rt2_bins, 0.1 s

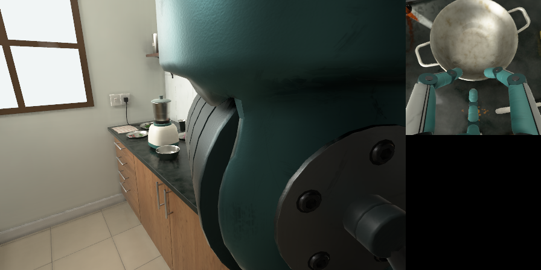R -85 -508 94, -11 -49 -87, -75 61 -25, 50, tips 0 -33 153, 29 17 153, -29 17 152. Base. Camera 17 104 503, 77 -57 -30, -59 -80 0

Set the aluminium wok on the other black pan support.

0 127 124 121 128 128 128 168 128 128 128 128 128 128 128 128 128 128 128 128
